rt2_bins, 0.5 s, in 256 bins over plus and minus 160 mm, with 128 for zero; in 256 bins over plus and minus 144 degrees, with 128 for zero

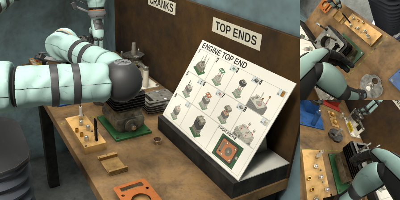R 380 57 986, -3 1 -100, 78 62 -1, 81, tips 13 -10 103, 20 89 104, 6 90 105. L 517 306 1032, -2 44 -90, 2 90 44, 48, tips 13 -9 105, 20 -70 105, 5 -70 105. Base. Camera 71 -991 1477, 42 79 -44, 89 -46 2

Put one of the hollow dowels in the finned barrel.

0 125 133 126 127 127 129 0 128 128 128 128 128 128 128 128 128 128 128 128 128 128 128 103 128 128 128 128 128 128 128 128 128 128 128 128
